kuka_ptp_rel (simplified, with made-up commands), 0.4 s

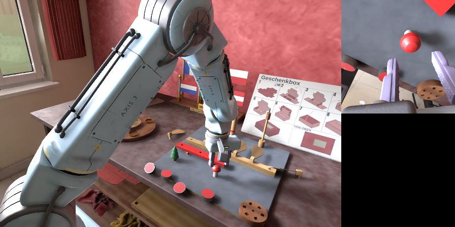R joints 30 34 21 110 -30 46 -60, 520 -119 78, -1 0 -100, 77 -64 -1, 42. Torso joints 451. Base. Camera -16 -336 500, 74 54 -41, 60 -80 3

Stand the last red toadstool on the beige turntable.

PTP_REL {A1 -2.05, A2 2.12, A3 -1.31, A4 -0.32, A5 -0.72, A6 -2.43, A7 2.73}
